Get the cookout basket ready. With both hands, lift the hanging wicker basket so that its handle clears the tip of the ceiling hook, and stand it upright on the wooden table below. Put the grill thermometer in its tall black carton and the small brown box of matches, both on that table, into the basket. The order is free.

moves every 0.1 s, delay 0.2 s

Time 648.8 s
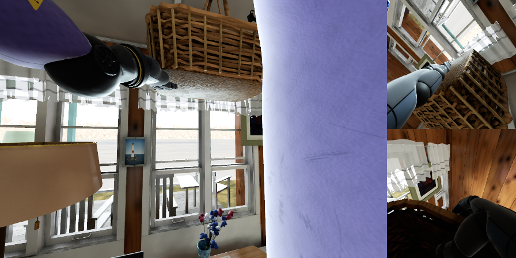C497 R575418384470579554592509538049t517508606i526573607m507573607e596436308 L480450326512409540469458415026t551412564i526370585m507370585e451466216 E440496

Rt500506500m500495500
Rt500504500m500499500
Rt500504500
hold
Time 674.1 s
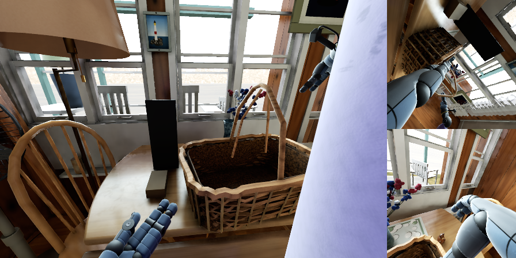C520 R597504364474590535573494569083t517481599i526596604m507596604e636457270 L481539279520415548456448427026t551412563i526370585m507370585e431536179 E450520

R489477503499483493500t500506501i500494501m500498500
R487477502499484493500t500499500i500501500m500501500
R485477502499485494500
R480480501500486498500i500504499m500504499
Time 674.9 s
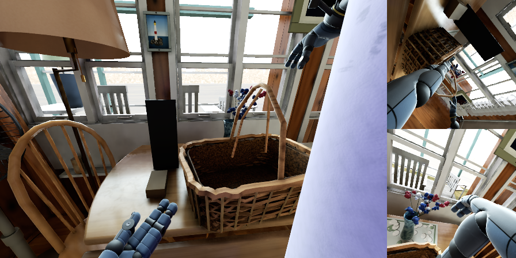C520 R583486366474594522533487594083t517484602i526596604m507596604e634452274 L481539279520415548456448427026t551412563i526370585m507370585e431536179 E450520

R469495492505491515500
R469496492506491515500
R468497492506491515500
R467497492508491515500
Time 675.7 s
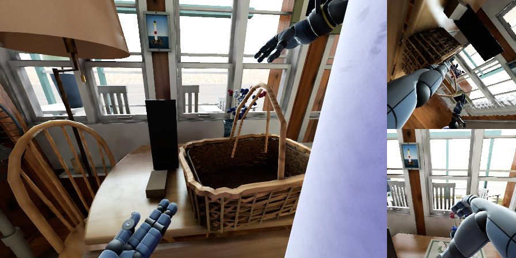C520 R554482361433570523512480597083t517484602i526597604m507597604e636466278 L481539279520415548456448427026t551412563i526370585m507370585e431536179 E450520

R456499490513491508500
R453500490514491506500
R451501490515491504500
R451502490515491500500
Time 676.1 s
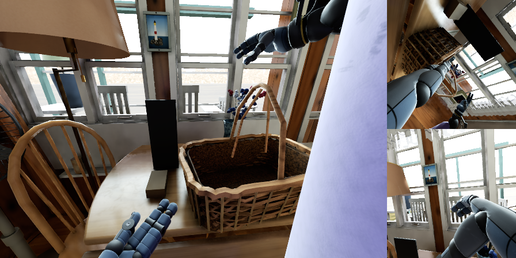C520 R535482358420555524504464593083t517484602i526597604m507597604e634478288 L481539279520415548456448427026t551412563i526370585m507370585e431536179 E450520

R452503490515491497500
R454504491515492494500
R457506491514492492500
R461508492513492489500
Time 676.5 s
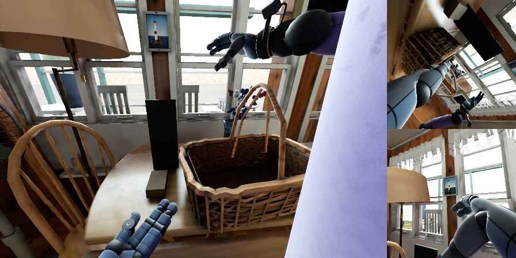C520 R514483354416549524492445583083t517484602i526597604m507597604e625484304 L482539279520415548456448427026t551412563i526370585m507370585e431536179 E450520

R464509494511492488500
R467509495510492487500
R469511494510492486500
R472513495509493486500
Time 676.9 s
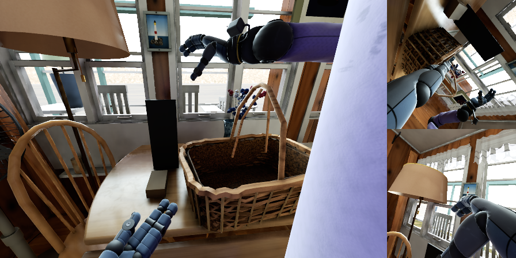C520 R496487351421556524473432569083t517484602i526597604m507597604e612481318 L482539279520415548456448427026t551412563i526370585m507370585e431536179 E450520

R475514496507493486500
R478515497507492485500
R481516497507492484500
R483518497506492484500
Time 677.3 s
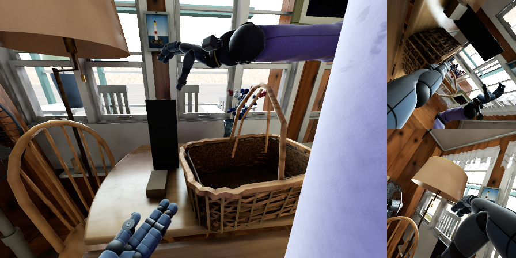C520 R483494350432569524451432555083t517484602i526597604m507597604e601478326 L482539279520415548456448427026t551412563i526370585m507370585e431536179 E450520

R485518498505492485500e479490510
R488519499505492485500e479488508 Le500498501
R490519499505492484500
R491520499504491484500
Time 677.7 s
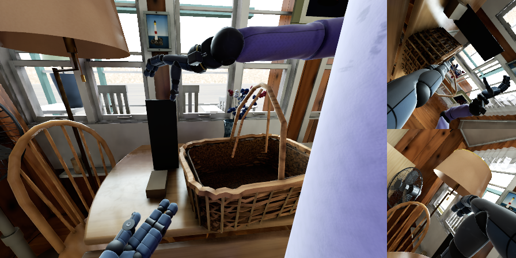C520 R476503349447581523430442542083t517484602i526597604m507597604e591475330 L482539279520415548456448427026t551412563i526370585m507370585e431536179 E450520

R492519499504491484500
R493519500503492484500
R494519500503492484500
R494519499503491484500
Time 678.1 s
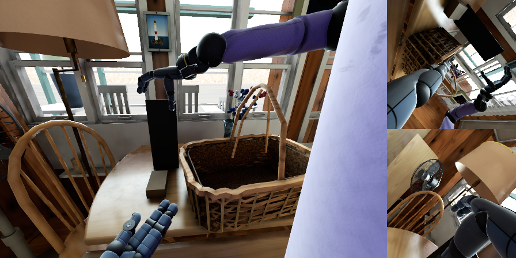C520 R472512349464590523413459528083t517484602i526597604m507597604e583470333 L482540279520415548456448427026t551412563i526370585m507370585e431536179 E450520

R494519499502491484500e473491503
R494519499502491484500e473497503
R494520499502491484500e472502503
R494519499501491484500e470502502
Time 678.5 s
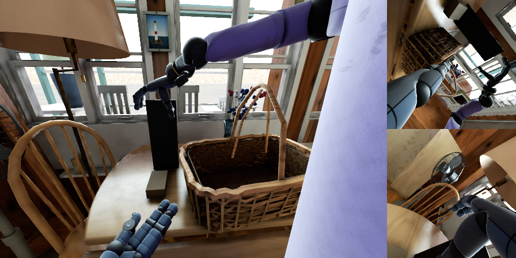C520 R470521350484596523403480515083t517484602i526597604m507597604e572465334 L482539278520415548456448427026t551412563i526370585m507370585e431536179 E450520

R494520499500491484500e468502501
R494525500500492486500e469503499
R494530500501493489500
R494538500501495492500
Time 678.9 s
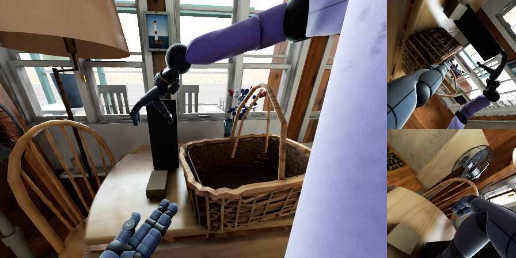C520 R468531350505597524400504501083t517484602i526597604m507597604e560466335 L482539278520415548456448427026t551412563i526370585m507370585e431536179 E450520

R494544499500498496500
R495549499500499498500
R495550500e477527497
R496548499e480524495
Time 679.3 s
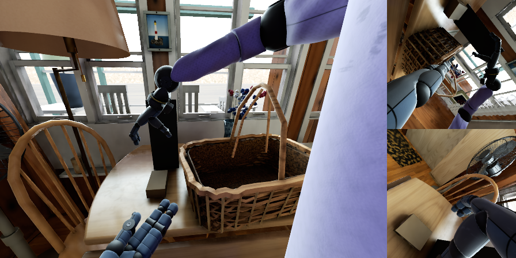C520 R465548351515596525402517494083t517484602i526597604m507597604e549472335 L482539278520415548456448427026t551412563i526370585m507370585e431536179 E450520

R498543499
R500531498
R501519498
R500508499
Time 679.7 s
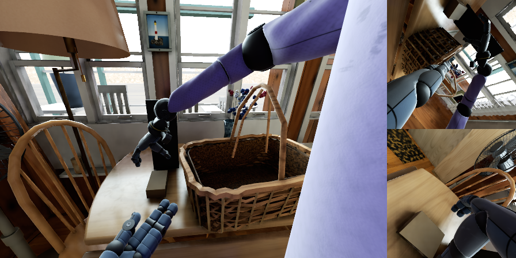C520 R463569351516596525402518494083t517484602i526597604m507597604e541483333 L482539278520415548456448427026t551412563i526370585m507370585e431536179 E450520

hold
hold
hold
hold
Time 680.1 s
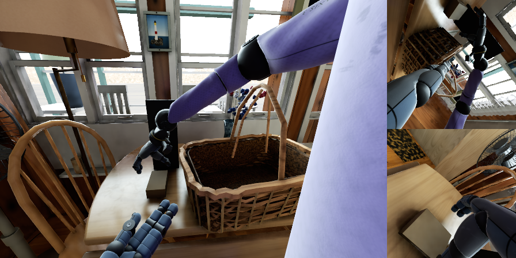C520 R463575351515596525402517494083t517484602i526597604m507597604e539487332 L482539278520415548456448427026t551412563i526370585m507370585e431536179 E450520

hold
R501498500
hold
R501498499
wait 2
R501503499
R501509499
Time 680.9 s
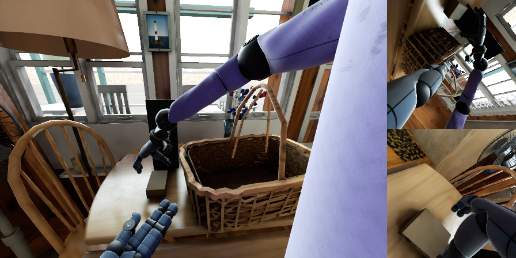C520 R463575351515596525402517494083t517484602i526597604m507597604e540487332 L482539278520415548456448427026t551412563i526370585m507370585e431536179 E450520

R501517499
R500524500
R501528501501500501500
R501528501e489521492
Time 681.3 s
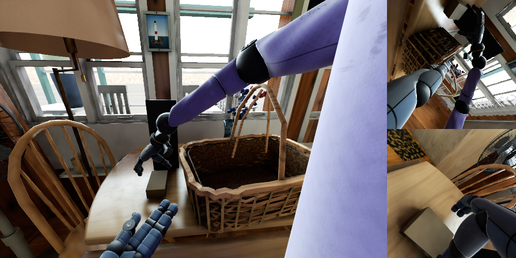C520 R463579352515596525402517494083t517484602i526597604m507597604e538490332 L482539278520415548456448427026t551412563i526370585m507370585e431536179 E450520

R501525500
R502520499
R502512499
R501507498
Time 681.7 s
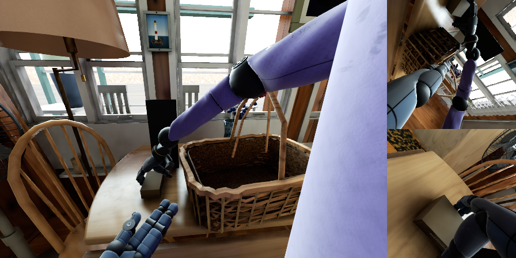C520 R463591352514596525402517494083t517484602i526597604m507597604e535499328 L482539278520415548456448427026t551412563i526370585m507370585e431536179 E450520

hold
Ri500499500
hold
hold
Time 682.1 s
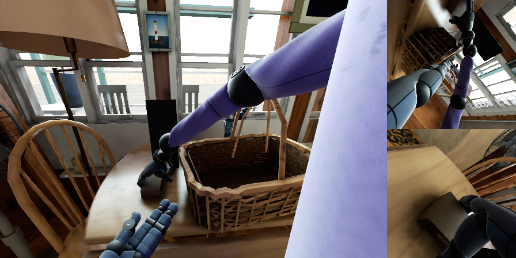C520 R463595353514596525401516494083t517484602i526597604m507597604e534502327 L482539278520415548456448427026t551412563i526370585m507370585e431536179 E450520

R498500498500501499500t500506503m500495503
R495500498
R494500498t500506503i500501500
R494500498501501499500t500505502i500503499m500496502
R496501498
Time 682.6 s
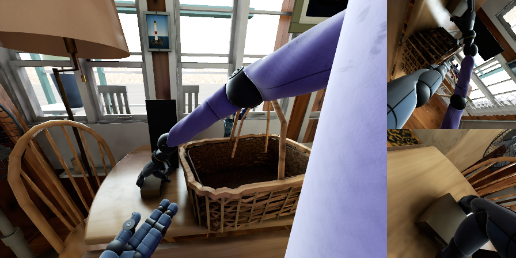C520 R461595353514596525401516495083t517488604i526593605m507593605e533503327 L482539278520415548456448427026t551412563i526370585m507370585e431536179 E450520

hold
R500501498500500498500t500504501m500497501
Rt500501500
R501501498t500499500
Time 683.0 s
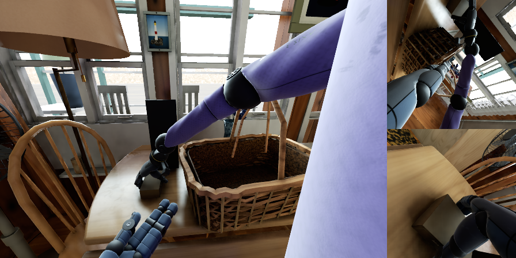C520 R460595353514596525401516495083t517492605i526593606m507592606e531503326 L482539279520415548456448427026t551412563i526370585m507370585e431536179 E450520

Rt500504501i500499500m500501500
Rt500514503i500492502m500497501
R501500498t501528502i500482503m500490503
R501497498t501532499i500476502m500487502
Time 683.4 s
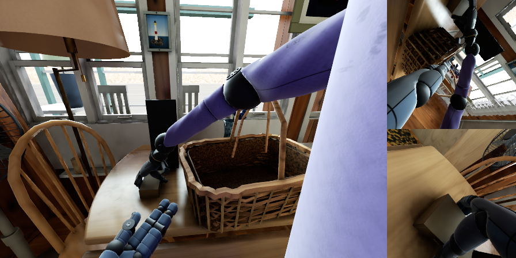C520 R460595353515596525401516495082t517494606i526592606m507592606e531504325 L482539279520415548456448427026t551412563i526370585m507370585e431536179 E450520

R501491498i500476501m500487502
R500479499t501521498i500475500m500486501
R499465499500501500500i500475500e505472509
R500454499499504500500m500487501
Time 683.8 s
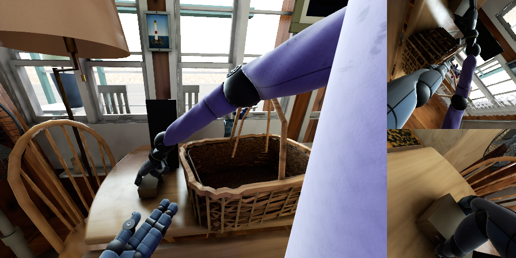C520 R460593352516596525402517495064t517509607i526589607m507589607e531502326 L482539278520415548456448427026t551412563i526370585m507370585e431536179 E450520

R502448499497506500500
R505446500496508500500
R508444502495510500500e519468509
R512444503495511500500e520468507
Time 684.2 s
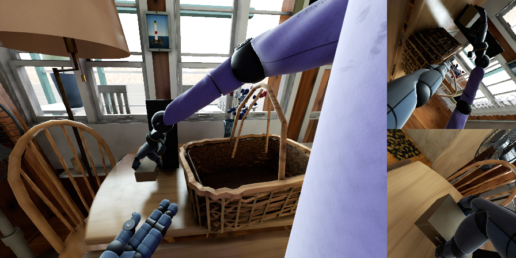C520 R460574352517596521401517501064t517507607i526587607m507587607e536489331 L482539278520415548456448427026t551412563i526370585m507370585e431536179 E450520

R515446503495511500500e523470505
R518447504495511500500e524475504
R521449505495511500500t501521499i500479500m500490501e526479503
R525450507495511499500e527479500
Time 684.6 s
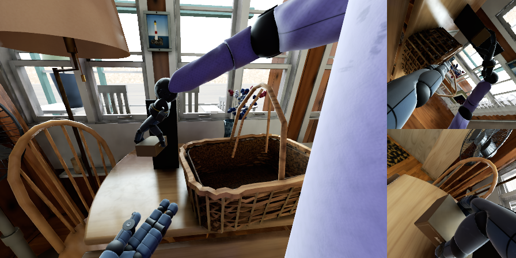C520 R466550354519597511403517516064t517507607i526587607m507587607e546474334 L482539278520415548456448427026t551412563i526370585m507370585e431536179 E450520

R528452507495510499500e529481499
R531454507496510499500
R534457507497510499500
R536458507498509499500
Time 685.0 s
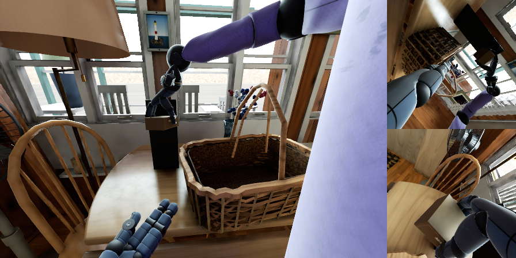C520 R477529357521598501407520530064t516507607i526587607m507587607e559465335 L482539278520415548456448427026t551412563i526370585m507370585e431536179 E450520

R538461507498508498500
R541464506498508498500
R543466506499508498500e532497492
R544468507500508498500
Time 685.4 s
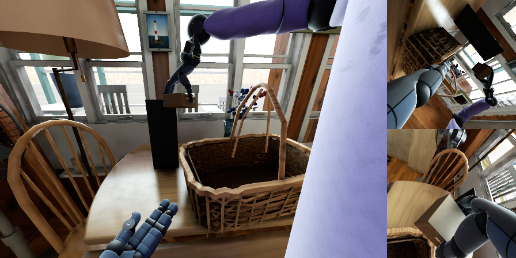C520 R493512361522597495412522541064t516507607i526587607m507587607e574461333 L482539278520415548456448427026t551412563i526370585m507370585e431536179 E450520

R545470507500507498500
R547473506500506498500
R548474506501506498500
R550477506502506497500
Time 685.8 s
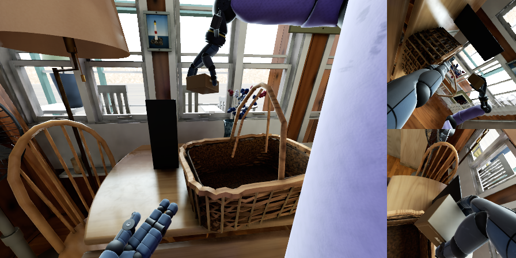C520 R513499364523597491417524551064t516507607i526587607m507587607e589462329 L482539278520415548456448427026t551412563i526370585m507370585e431536179 E450520

R551479506503506497500
R551483505503505498500
R552489504503505498500
R553497502504505497500
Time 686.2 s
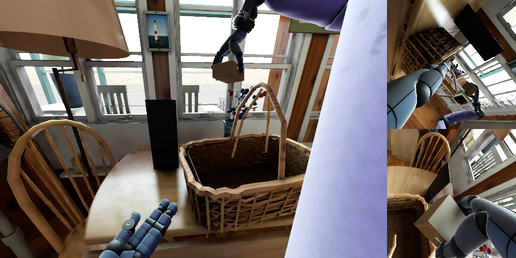C520 R535490368525596492423525559064t516507607i526587607m507587607e601469325 L482539278520415548456448427026t551412563i526370585m507370585e431536179 E450520

R552504500505504497500
R547515498505504498500
R542526496505504498500
R535536495505504498500t503521499
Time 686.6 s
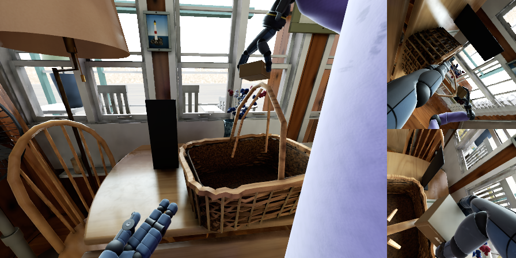C520 R558491369527596496428523566064t516507607i526587607m507587607e611482319 L482539278520415548456448427026t551412563i526370585m507370585e431536179 E450520

R529542495505504499500
R522546495505503499500
R517549495504502499500
R512551495503501499500e510522473
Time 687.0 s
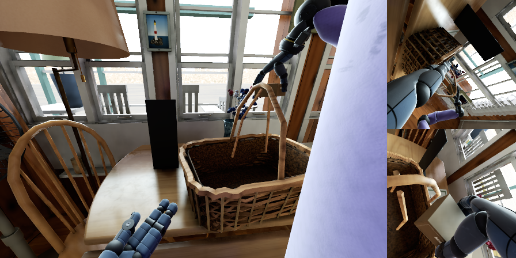C520 R572508368529596502433519571064t517507607i526587607m507587607e619497307 L482539278520415548456448427026t551412563i526370585m507370585e431536179 E450520

R509552496e506520477
R506548497e504515482
R504543498e503511486
R502531498e501508491
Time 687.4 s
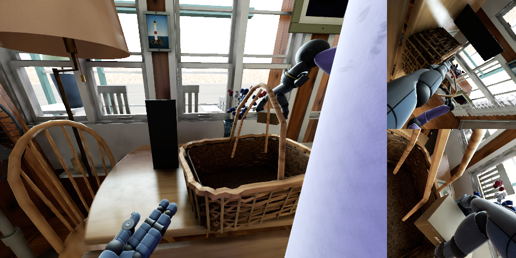C520 R577531367530595504434517573064t517507607i526587607m507587607e624507296 L481539279520415548456448427026t551412563i526370585m507370585e431536179 E450520

R501519498e500505495
R500508498
hold
hold
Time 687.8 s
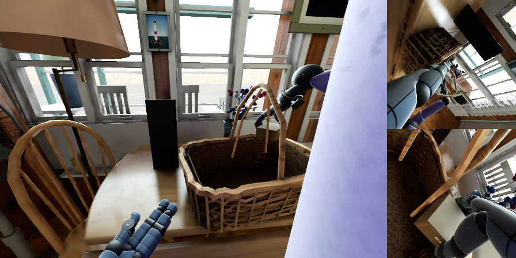C520 R578544367530595504434517573064t517507607i526587607m507587607e625511291 L481539279520415548456448427026t551412563i526370585m507370585e431536179 E450520

R502502499t501522499
R504507499
R506515499
R507522500e499508494
R506529500e498510494
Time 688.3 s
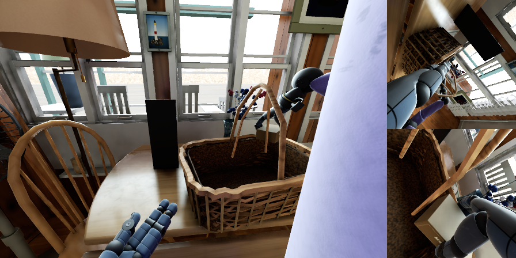C520 R579546367530595504434517573064t517507607i526587607m507587607e625511290 L481539279520415548456448427026t551412563i526370585m507370585e431536179 E450520

R504533499500500501500e497510495
R502536498e496510496
R500538498e495511497
R500538498e493512498
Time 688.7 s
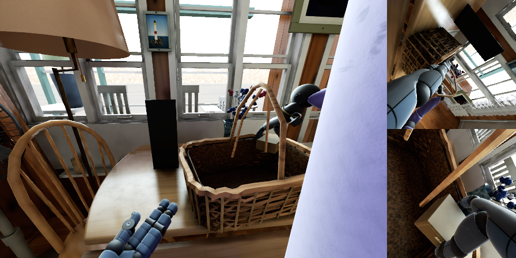C520 R581559368529595504434517573064t517507607i526587607m507587607e625515288 L482539279520415548456448427026t551412563i526370585m507370585e431536179 E450520

R500538499e492512499
R500536499e491512500
R500533498e488518497
R500527498e483526493
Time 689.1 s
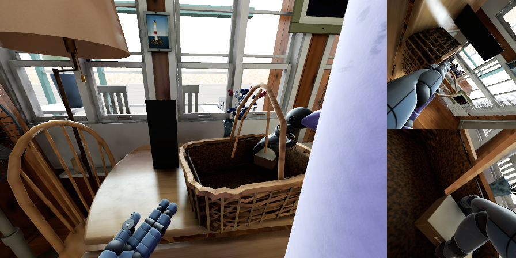C520 R581577368529596504434517573064t517507607i526587607m507587607e622520287 L481539279520415548456448427026t551412563i526370585m507370585e431536179 E450520

R500522498e481527491
R500516499e484520494
R500511499e489513496
R500506499e493508498
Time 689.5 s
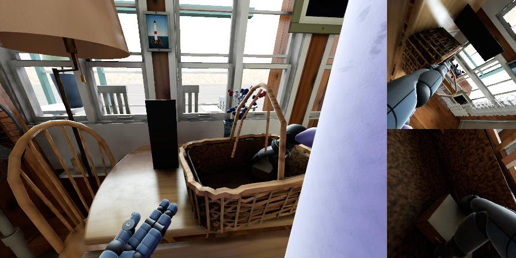C520 R581590368529596504434517573064t517507607i526587607m507587607e615530284 L482539279520415548456448427026t551412563i526370585m507370585e431536179 E450520

R500503499e496505499
hold
R500500498
hold
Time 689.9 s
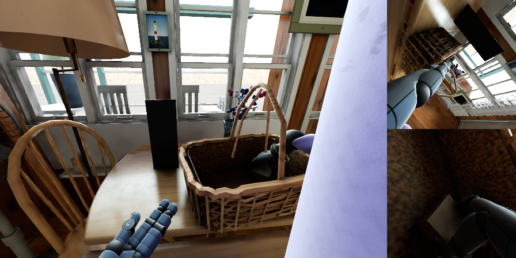C520 R581594368529596504434517573064t517507607i526587607m507587607e612533283 L482539279520415548456448427026t551412563i526370585m507370585e431536179 E450520

hold
Rt500511500i500489501m500495501
Rt501500500i500501500m500501500
Rt500498500i500502500m500502500
Rt500496501i500504499m500504499
Rt500489498i500508496m500508496
Rt500484496i500509496m500509496
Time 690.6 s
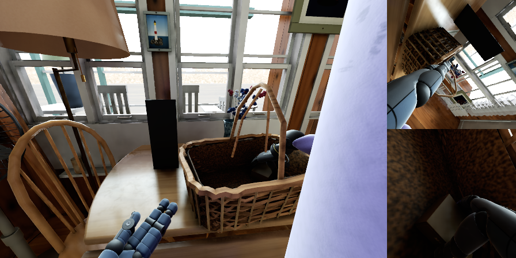C520 R581594368529596505434516573070t517504607i526589607m507589607e612534283 L482539279520415548456448427026t551412563i526370585m507370585e431536179 E450520

Rt500485495i500508495m500505497
Rt500491497i500504498m500499501
Rt500497499i500498501
Ri500496502
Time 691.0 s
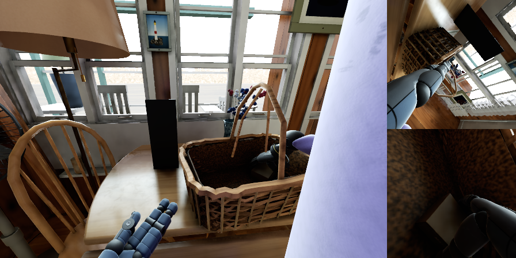C520 R581594368529596504434517573083t517488603i526598603m507598603e612534283 L482539279520415548456448427026t551412563i526370585m507370585e431536179 E450520

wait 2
Ri500499501
hold
R501496499
R501492499
R500485499e509489504
